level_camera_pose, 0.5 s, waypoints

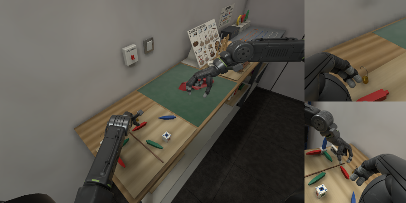R 155 372 444, -21 93 -31, -95 -12 28, 46, tips 13 10 105, 20 68 105, 5 69 105, -8 33 56, -18 33 50. L -118 532 447, 40 87 29, 59 0 -81, 30, tips 13 -18 104, 20 -60 105, 5 -61 105, -8 -34 56, -17 -32 50. Camera 1460, -5 67 74, 100 7 0
R539593361479593469405488528046t500500500i500500500m500500500r500500500l500500500 L471633362540587529559500419030t500500500i500500500m500500500r500500500l500500500

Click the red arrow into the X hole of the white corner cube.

R522615356482595474409474468046m500499500r500500499l501500500 L470633362541587529559500419030
